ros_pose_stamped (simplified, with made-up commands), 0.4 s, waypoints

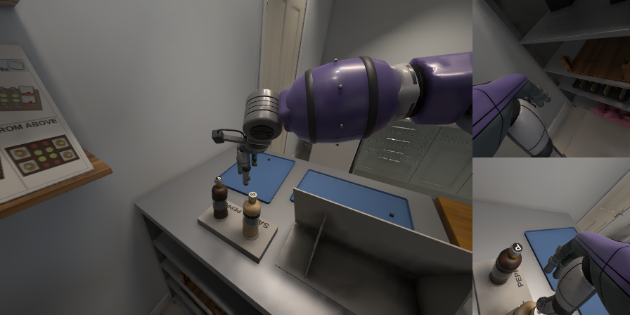R 529 -73 1154, 0 0 -100, 100 -1 0, 37, tips 15 21 125, 24 73 126, 6 73 125, -10 40 66. L 303 200 654, 0 -1 -100, -96 -30 0, 96, tips 15 12 123, 21 -106 124, 4 -106 125, -13 -107 122. Base. Head -6 29. Camera 129 -9 1430, 87 -9 -48, -10 -100 0
right_pose: {position: {x: 0.5290, y: -0.0726, z: 1.1543}, orientation: {x: 0.712, y: 0.702, z: -0.001, w: 0.001}}
right_gripper: {position: 0.0371}
right_thumb: {thumb_x: 0.0152, thumb_y: 0.0207, thumb_z: 0.1246}
right_index: {index_x: 0.0241, index_y: 0.0730, index_z: 0.1259}
right_middle: {middle_x: 0.0065, middle_y: 0.0726, middle_z: 0.1252}
right_ring: {ring_x: -0.0099, ring_y: 0.0404, ring_z: 0.0657}
left_pose: {position: {x: 0.3034, y: 0.1996, z: 0.6542}, orientation: {x: 0.805, y: -0.594, z: 0.002, w: 0.002}}
left_gripper: {position: 0.0960}
left_thumb: {thumb_x: 0.0150, thumb_y: 0.0120, thumb_z: 0.1231}
left_index: {index_x: 0.0211, index_y: -0.1057, index_z: 0.1242}
left_middle: {middle_x: 0.0040, middle_y: -0.1062, middle_z: 0.1253}
left_ring: {ring_x: -0.0125, ring_y: -0.1069, ring_z: 0.1216}
base: {forward: 0.0000, left: 0.0000, turn_left: 0.000}
head: {pan: -0.099, tilt: 0.498}

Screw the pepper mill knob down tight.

right_pose: {position: {x: 0.5912, y: -0.0003, z: 1.1547}, orientation: {x: 0.519, y: 0.855, z: -0.001, w: -0.002}}
right_gripper: {position: 0.0374}
right_thumb: {thumb_x: 0.0157, thumb_y: 0.0205, thumb_z: 0.1245}
right_index: {index_x: 0.0241, index_y: 0.0739, index_z: 0.1258}
right_ring: {ring_x: -0.0099, ring_y: 0.0404, ring_z: 0.0653}
left_pose: {position: {x: 0.3035, y: 0.1996, z: 0.6543}, orientation: {x: 0.805, y: -0.594, z: 0.003, w: 0.002}}
left_index: {index_x: 0.0211, index_y: -0.1056, index_z: 0.1242}
base: {forward: -0.0002, left: 0.0000, turn_left: 0.000}
head: {pan: -0.097, tilt: 0.496}
